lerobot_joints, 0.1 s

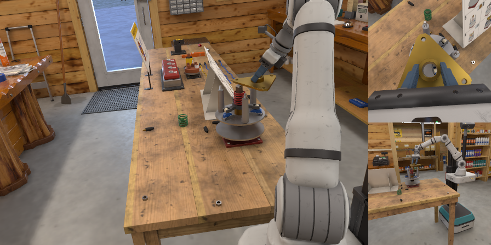R joints 115 30 83 38 61 91, -92 -621 279, 42 -39 -82, -68 -73 0, 44. Torso joints 473. Base. Camera 314 368 638, -11 -89 -45, -98 16 -9
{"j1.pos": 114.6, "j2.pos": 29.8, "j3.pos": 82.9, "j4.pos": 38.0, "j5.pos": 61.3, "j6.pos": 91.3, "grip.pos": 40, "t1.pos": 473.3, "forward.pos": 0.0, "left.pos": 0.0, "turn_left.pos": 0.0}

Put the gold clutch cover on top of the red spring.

{"j1.pos": 114.6, "j2.pos": 31.0, "j3.pos": 81.6, "j4.pos": 38.6, "j5.pos": 61.2, "j6.pos": 90.9, "grip.pos": 31, "t1.pos": 473.5, "forward.pos": 0.0, "left.pos": 0.0, "turn_left.pos": 0.0}
